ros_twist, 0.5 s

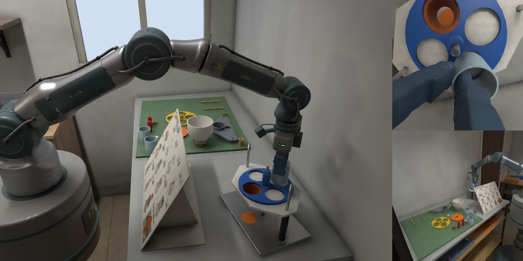R 751 -68 194, -1 0 -100, 52 85 0, 6. Base. Camera 406 -735 733, 12 86 -49, 99 -15 -1

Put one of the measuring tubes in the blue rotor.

twist: {linear: {x: 0.000, y: 0.000, z: -0.013}, angular: {x: 0.02, y: -0.01, z: 0.00}}
gripper: {position: 0.003}
cmd_vel: {linear: {x: 0.000, y: 0.000}, angular: {z: 0.000}}
